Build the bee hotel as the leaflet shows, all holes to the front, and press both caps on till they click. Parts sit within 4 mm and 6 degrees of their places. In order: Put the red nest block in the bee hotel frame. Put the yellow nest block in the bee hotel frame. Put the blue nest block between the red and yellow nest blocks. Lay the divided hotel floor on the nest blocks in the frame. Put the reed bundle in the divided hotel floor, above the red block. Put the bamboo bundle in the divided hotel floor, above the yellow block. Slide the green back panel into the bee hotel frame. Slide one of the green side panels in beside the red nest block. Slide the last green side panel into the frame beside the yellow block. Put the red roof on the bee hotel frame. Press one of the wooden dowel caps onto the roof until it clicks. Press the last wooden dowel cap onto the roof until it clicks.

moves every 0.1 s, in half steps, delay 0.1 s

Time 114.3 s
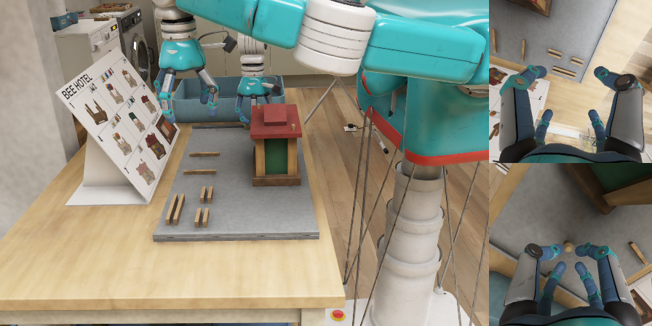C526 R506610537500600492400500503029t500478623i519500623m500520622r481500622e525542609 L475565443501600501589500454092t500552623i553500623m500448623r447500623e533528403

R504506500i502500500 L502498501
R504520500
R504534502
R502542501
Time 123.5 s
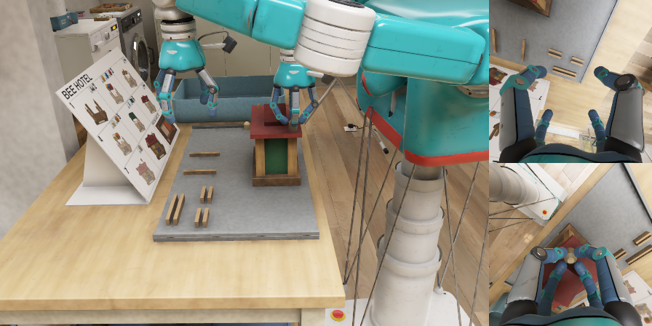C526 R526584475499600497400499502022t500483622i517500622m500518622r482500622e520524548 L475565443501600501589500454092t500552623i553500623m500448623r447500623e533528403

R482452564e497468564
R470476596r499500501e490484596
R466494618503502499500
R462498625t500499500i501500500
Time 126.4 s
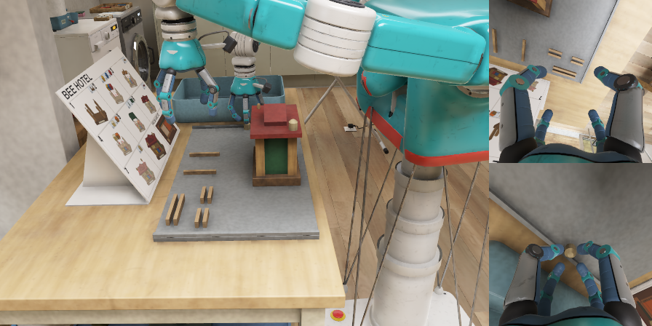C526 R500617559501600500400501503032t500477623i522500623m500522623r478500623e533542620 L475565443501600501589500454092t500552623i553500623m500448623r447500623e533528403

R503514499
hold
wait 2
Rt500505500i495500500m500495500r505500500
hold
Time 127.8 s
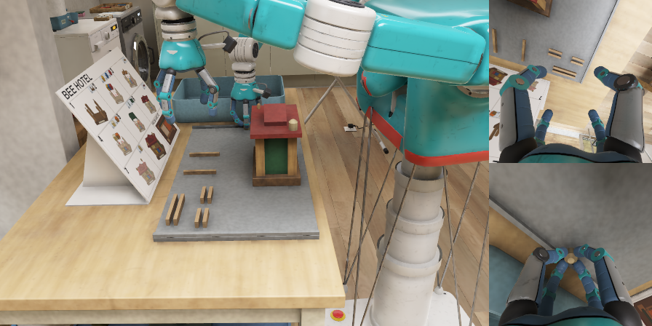C526 R500619559501600500400501503016t500486623i515500623m500515623r486500623e532544619 L475565443501600501589500454092t500552623i553500623m500448623r447500623e533528403

R502492501i465500470m500465471
R502484501i465500471m500466472
R502464501i466500472
R502438501r535500471
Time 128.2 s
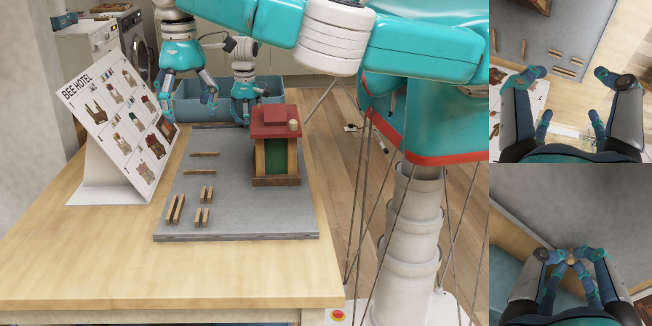C526 R500618559501600500400501503013t500487622i514500622m500514622r487500622e532543619 L475565443501600501589500454092t500552623i553500623m500448623r447500623e533528403

R502418501
R503410499
R503408499e512452503
R502410501
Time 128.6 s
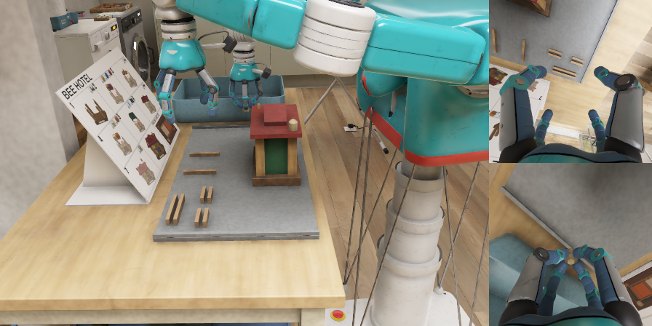C526 R500603559501600500400501503013t500487622i514500622m500514622r487500622e535536621 L475565443501600501589500454092t500552623i553500623m500448623r447500623e533528403

R501410498
R502414494
R506430474
R511456442
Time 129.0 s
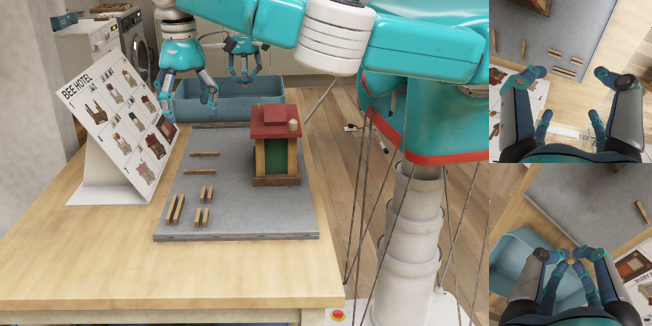C526 R500584558501600500400501503013t500487622i514500622m500514622r487500622e537527620 L475565443501600501589500454092t500552623i553500623m500448623r447500623e533528403

R517476407
R523490384e444490416
R525496374e444490401
R526498372e451490395
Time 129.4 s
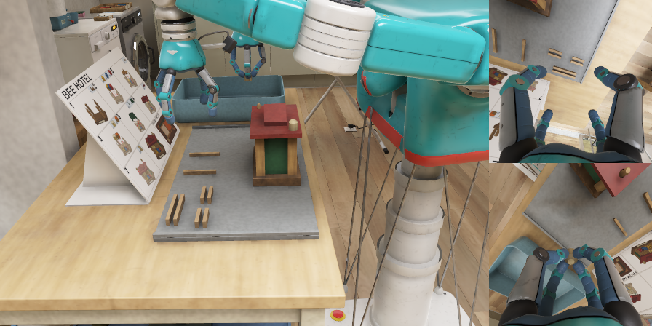C526 R503578540501600500400501503013t500487622i514500622m500514622r487500622e528524608 L474565443501600501589500454092t500552623i553500623m500448623r447500623e533528403

R524504380
R520510400
R514516430
R508516464
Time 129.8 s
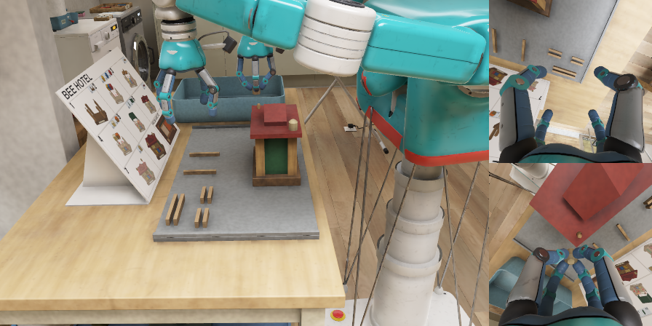C526 R508580515501600500400501503013t500487622i514500622m500514622r487500622e519524586 L475565443501600501589500454092t500552623i553500623m500448623r447500623e533528403

R504510491
R502504501
hold
hold
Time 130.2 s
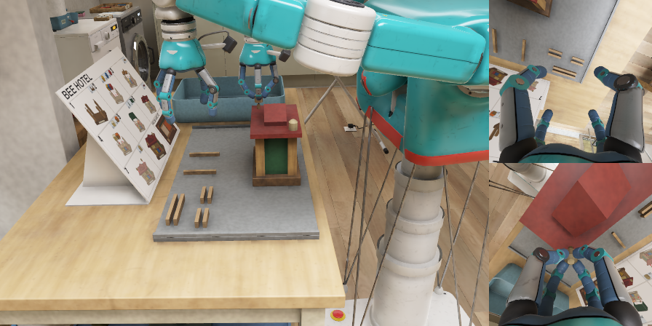C526 R508583511501600500400501503013t500487622i514500622m500514622r487500622e518525582 L475565443501600501589500454092t500552623i553500623m500448623r447500623e533528403

hold
hold
R502498501502500501500
R502502501
R502504501502500501500
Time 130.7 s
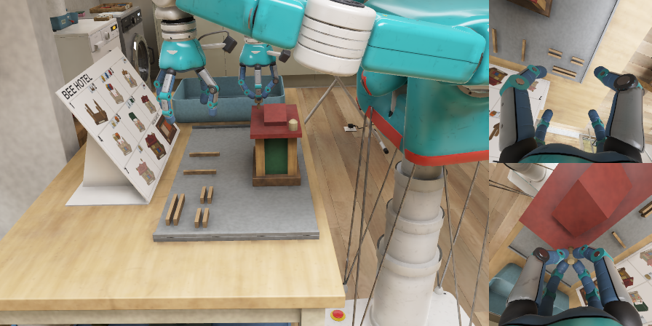C526 R508583511500600501400500503013t500487622i514500622m500514622r487500622e518525582 L475565443501600501589500454092t500552623i553500623m500448623r447500623e533528403

R502506501
R503510499
R503512499
R502508501
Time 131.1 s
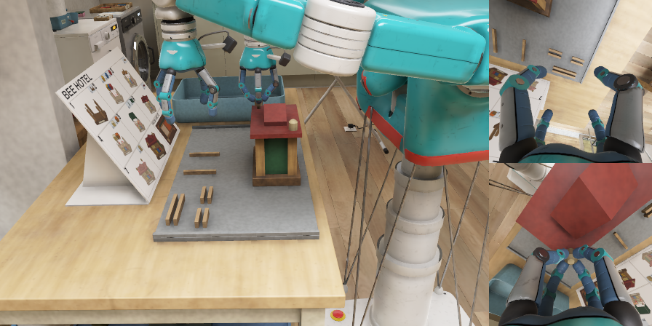C526 R508585511500600501400500503013t500487622i514500622m500514622r487500622e517526581 L475565443501600501589500454092t500552623i553500623m500448623r447500623e533528403

R502504501
hold
hold
hold
R502502501
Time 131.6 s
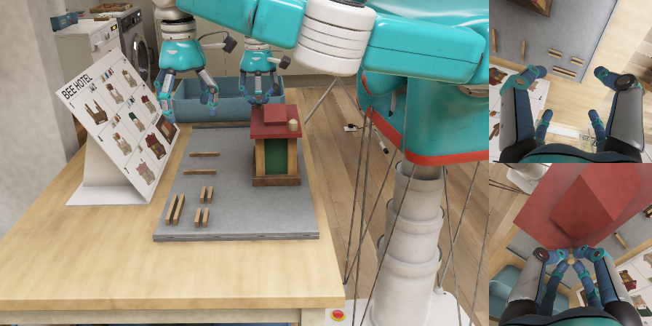C526 R508586511500600501400500503013t500487622i514500622m500514622r487500622e517527581 L475565443501600501589500454092t500552623i553500623m500448623r447500623e533528403

R500508500
R502514501
R502520501
R502520501
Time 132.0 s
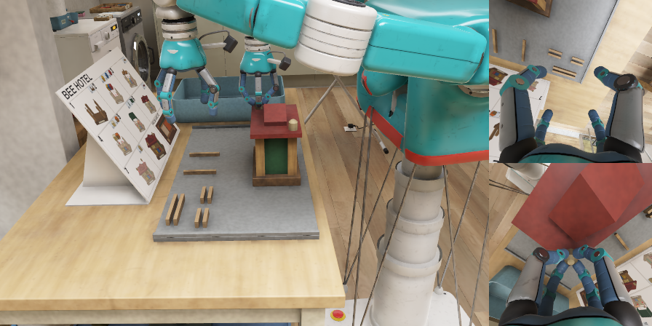C526 R508587511500600501400500503013t500488622i513500622m500514622r487500622e517527581 L475565443500600501589500454092t500552623i553500623m500448623r447500623e533528403

R500522500
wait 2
R502514501
R502508501
R502500501
R502492501
